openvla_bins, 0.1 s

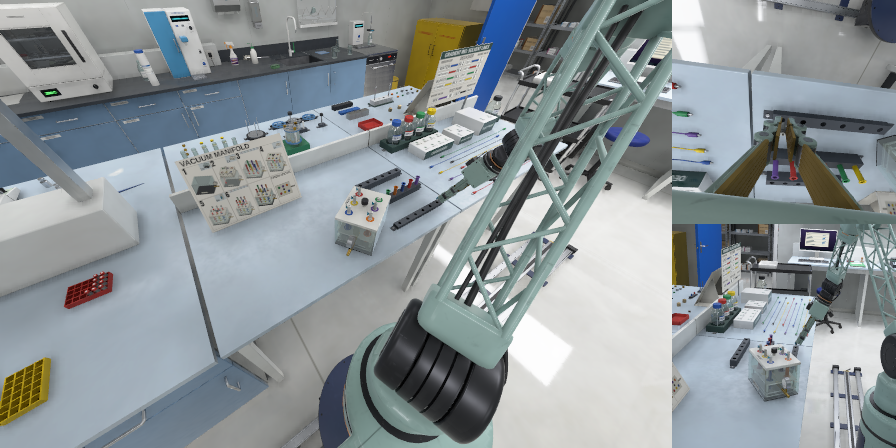R 486 -121 1001, -29 38 88, -83 37 -43, 10. Base. Head -33 48. Camera 727, 0 -67 -74

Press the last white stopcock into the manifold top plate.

128 130 130 128 128 128 0 128 128 128 128 128
